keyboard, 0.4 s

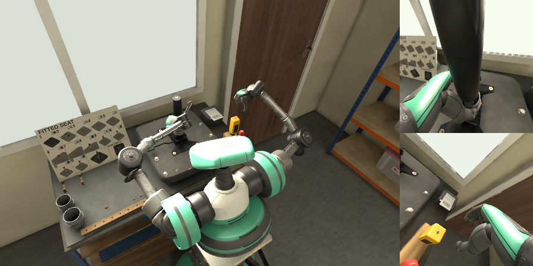R 252 863 1086, 10 99 9, -40 -4 91, 55, tips 15 12 125, 21 82 126, 4 82 126, -13 83 122, -28 85 109. L -106 949 1017, 21 85 48, 91 1 -41, 52, tips 16 -13 124, 24 -79 125, 6 -79 125, -10 -43 56, -22 -42 51. Base. Camera 1914, 1 71 71, 100 -2 0

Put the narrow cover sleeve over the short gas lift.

L> f9 x15 middle 0 -1 1
